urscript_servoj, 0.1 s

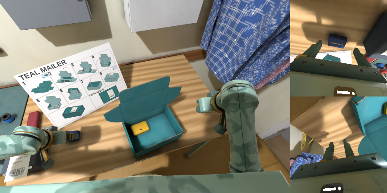R joints 3 10 -2 132 63 -141 62, 377 -258 974, 37 0 -93, -1 100 0, 31. L joints 34 75 -79 124 42 -65 94, 319 346 869, 35 4 -94, -10 100 1, 100. Torso joints 430. Base. Camera 110 -3 1456, 58 -3 -82, -5 -100 0
servoj([0.0442, 0.1709, -0.0294, 2.3088, 1.1029, -2.4527, 1.0830]) # right
rq_move(184) # right
servoj([0.5884, 1.3025, -1.3839, 2.1639, 0.7401, -1.1320, 1.6435]) # left
rq_move(23) # left
set_torso([0.430])
set_base([0.000, 0.000, 0.0000])

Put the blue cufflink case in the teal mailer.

servoj([0.0443, 0.1706, -0.0297, 2.3091, 1.1028, -2.4535, 1.0835]) # right
servoj([0.5753, 1.2023, -1.3883, 2.0153, 0.7078, -1.0706, 1.5930]) # left
set_base([0.000, 0.000, -0.0005])
